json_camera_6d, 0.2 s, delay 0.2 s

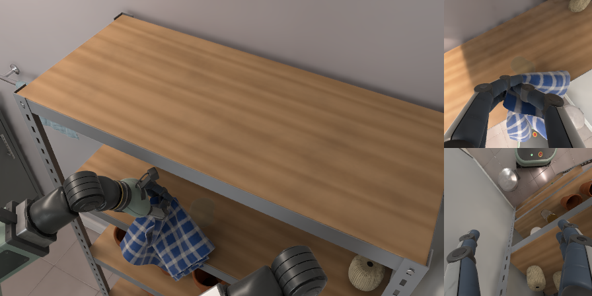R 109 339 779, 1 68 74, -46 -65 61, 126, tips 0 -75 146, 12 74 147, -12 74 147. L -130 123 995, 49 18 85, 51 73 -45, 0, tips 0 0 141, 12 0 142, -12 -13 146. Camera 2021, 0 -69 -73
{"right": {"position": [0.109, 0.339, 0.779], "rotation": [-0.888, 0.346, -0.303, -0.459, -0.649, 0.607], "gripper": 0.126, "thumb": [0.000, -0.075, 0.146], "index": [0.012, 0.074, 0.147], "middle": [-0.012, 0.074, 0.147]}, "left": {"position": [-0.130, 0.123, 0.995], "rotation": [0.705, -0.655, -0.270, 0.510, 0.734, -0.449], "gripper": 0.000, "thumb": [0.000, 0.000, 0.141], "index": [0.012, 0.000, 0.142], "middle": [-0.012, -0.013, 0.146]}}

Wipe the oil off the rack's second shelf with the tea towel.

{"right": {"position": [0.109, 0.339, 0.779], "rotation": [-0.888, 0.346, -0.303, -0.460, -0.648, 0.607], "gripper": 0.126, "thumb": [0.000, -0.075, 0.146], "index": [0.012, 0.074, 0.147], "middle": [-0.012, 0.074, 0.147]}, "left": {"position": [-0.124, 0.092, 1.093], "rotation": [0.663, -0.700, -0.265, 0.586, 0.706, -0.397], "gripper": 0.000, "thumb": [0.000, -0.018, 0.128], "index": [0.012, 0.013, 0.135], "middle": [-0.012, 0.010, 0.135]}}
